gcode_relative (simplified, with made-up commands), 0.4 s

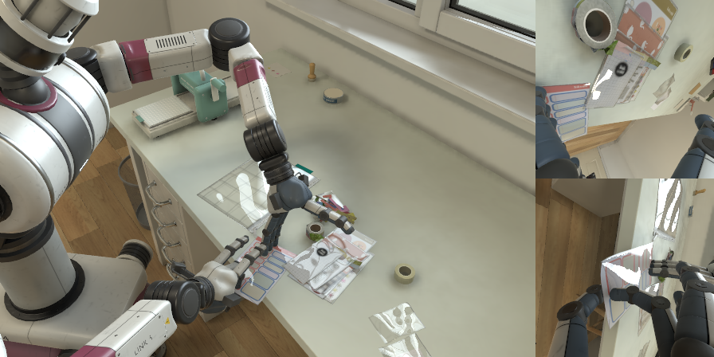R 569 -47 15, 30 73 -62, 24 57 79, 0, tips 0 -23 143, 23 78 145, 0 -12 128, -23 80 144. L 700 25 63, 44 -44 -79, 82 -16 55, 126, tips 0 101 125, 23 -102 129, 0 -103 128, -23 -100 130. Camera 760 -662 835, -15 74 -65, 98 17 -3

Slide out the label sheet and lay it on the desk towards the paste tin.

T1 G91 G1 X0.0 Y0.0 Z0.0 A0.0 B0.0 C0.0 S38.6
T1 M100 (thumb) 0.0 -37.0 2.8
T1 M100 (index) 0.0 24.2 -16.1
T1 M100 (middle) 0.0 34.9 17.1
T1 M100 (ring) 0.0 21.9 -14.9
T2 G91 G1 X-0.3 Y-0.2 Z0.4 A-0.3 B-0.1 C-0.1 S126.1
